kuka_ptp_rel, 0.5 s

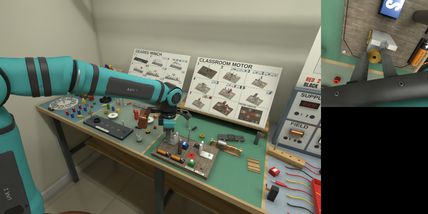R joints 40 1 112 0 67 -143, 506 -373 37, 0 0 -100, -97 -23 0, 25. Camera -124 -495 558, 85 21 -49, 25 -97 1

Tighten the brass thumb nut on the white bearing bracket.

PTP_REL {A1 0.03, A2 -0.10, A3 0.11, A4 0.14, A5 -0.21, A6 59.52}
GRIP(0.0)
